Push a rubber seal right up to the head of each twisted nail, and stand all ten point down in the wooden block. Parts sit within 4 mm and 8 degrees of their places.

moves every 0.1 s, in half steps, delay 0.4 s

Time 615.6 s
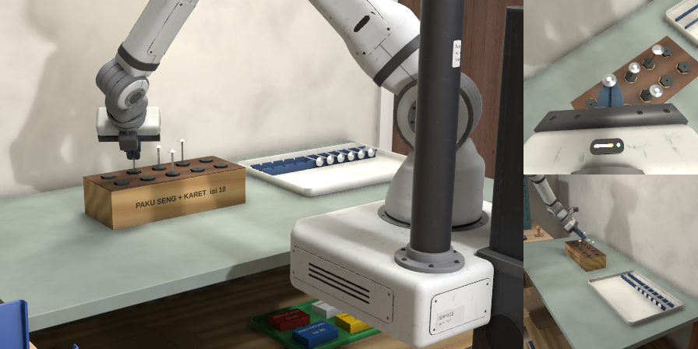C515 R437597657496570571600501505002e498486592

R486476490
R472480481
R456488468
R450498463
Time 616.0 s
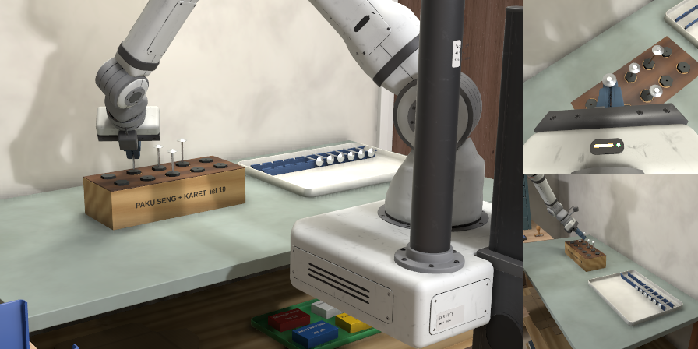C515 R437595657496570571600501505002e499485592

R462508472
R481516487
R495512497
hold
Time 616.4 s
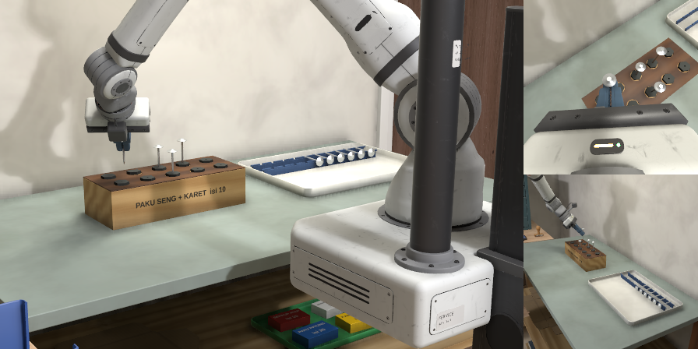C515 R430592652496571571600501505002e496487588

hold
hold
R500502502
R499504504
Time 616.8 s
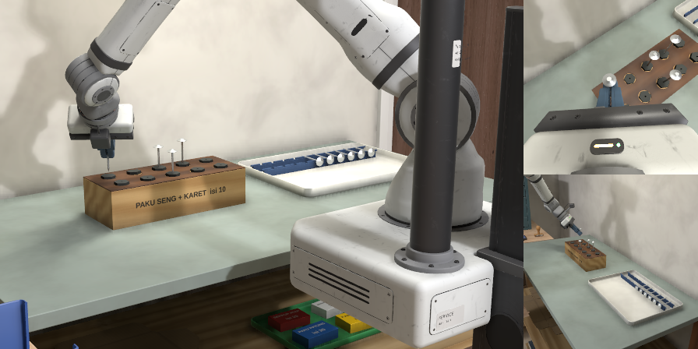C515 R426594649496571571600501505002e493489588

R499508504
R500512502
R500510498
R501506496
R500506498
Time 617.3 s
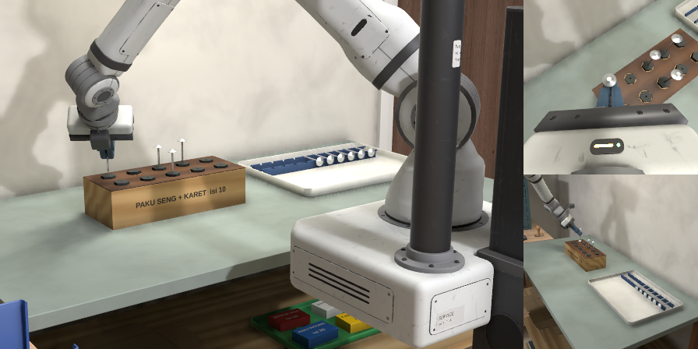C515 R426595650496571571600501505002e493489588

R500510500
R500512502
R501514502498498500500
R501516502
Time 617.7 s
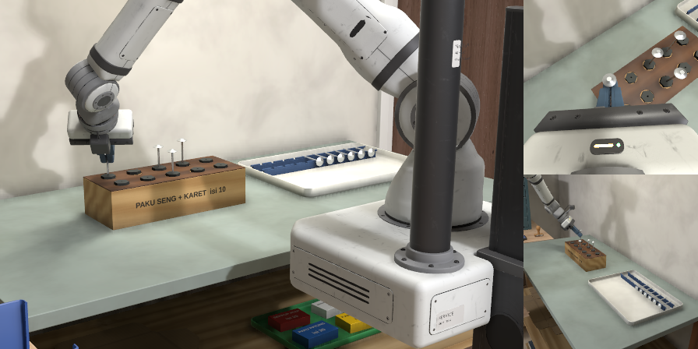C515 R426597650496570571600501505002e492490588

hold
hold
hold
hold
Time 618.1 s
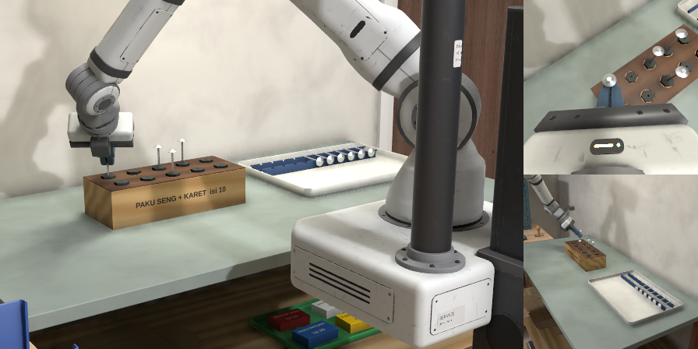C515 R426597650495570571600501506002e492491588

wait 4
R500510500
R500504500500502498500
R500500500
R500498500
hold
hold
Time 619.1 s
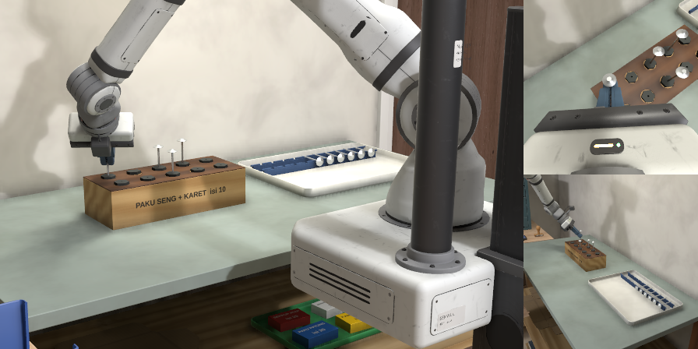C515 R426597650495570571600501506002e492491588

hold
hold
hold
hold
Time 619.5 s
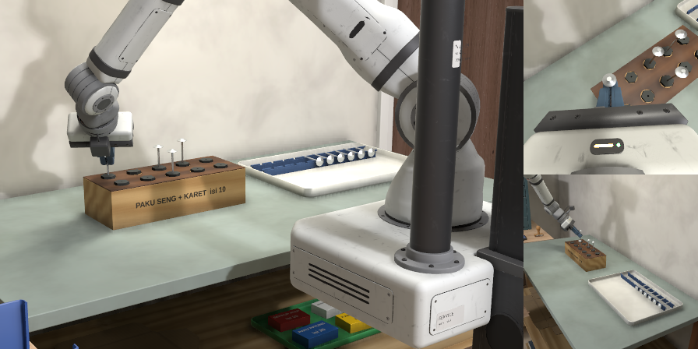C515 R426597650496570571600500505002e492491588

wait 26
R502500500
R506500501
R509500504
R507500504
hold
R505498503
R505496503500500498500
R505496503
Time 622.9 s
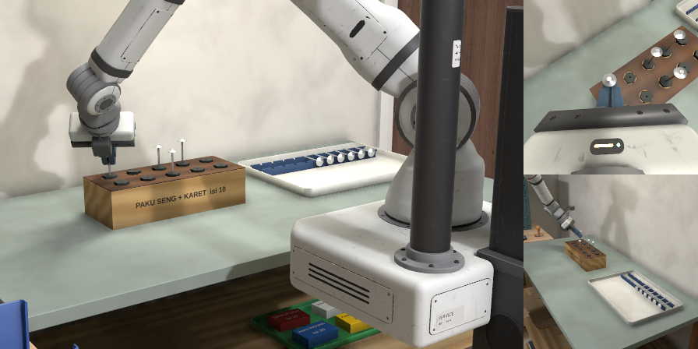C515 R427597650496570571600501505002e492490588

R504498501
R500500498
R497500497
R495500497
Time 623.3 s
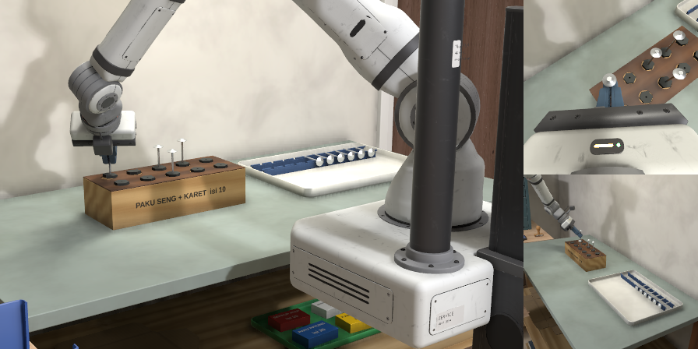C515 R427597650495570571600501506002e493490588

R495500497
R497500497
hold
hold
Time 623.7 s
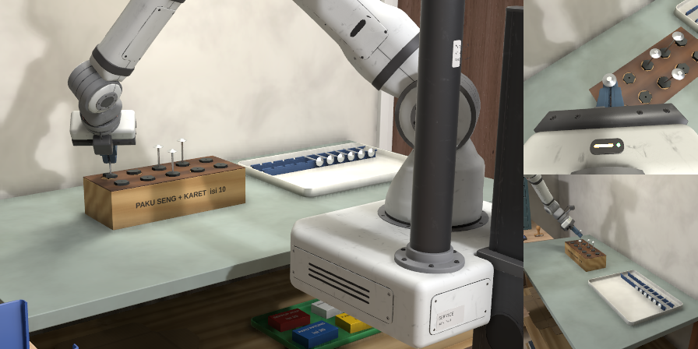C515 R427597650496570571600500505002e492490588

hold
hold
R500488500
R503476497
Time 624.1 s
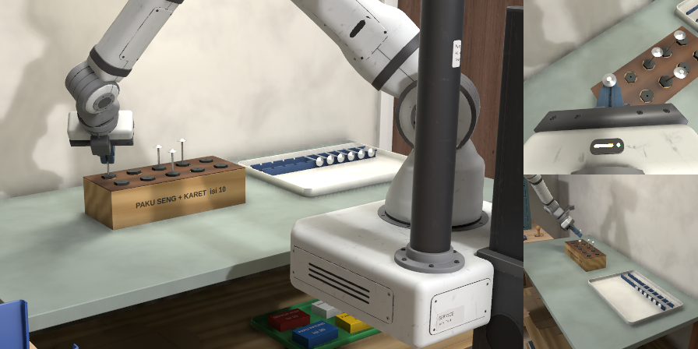C515 R426597650496570571600500505002e492490588

R510474486
R519480472
R532490456
R537498450
R528508462
